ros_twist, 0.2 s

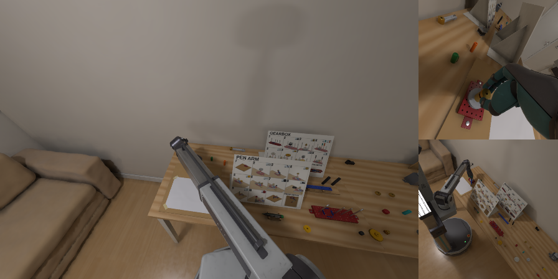R 605 362 74, 2 1 -100, -14 -99 -1, 18, tips 15 31 122, 24 64 123, 6 63 122, -8 28 64, -17 30 57. Base. Camera 36 186 872, 72 11 -68, 16 -99 0

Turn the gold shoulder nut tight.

twist: {linear: {x: 0.000, y: 0.000, z: 0.000}, angular: {x: 0.01, y: 0.02, z: -0.09}}
gripper: {position: 0.003}
thumb: {thumb_x: 0.000, thumb_y: 0.000, thumb_z: 0.000}
index: {index_x: 0.000, index_y: 0.000, index_z: 0.000}
middle: {middle_x: 0.000, middle_y: 0.000, middle_z: 0.000}
ring: {ring_x: 0.000, ring_y: 0.000, ring_z: 0.000}
little: {little_x: 0.000, little_y: 0.000, little_z: 0.000}
cmd_vel: {linear: {x: 0.000, y: 0.000}, angular: {z: 0.00}}
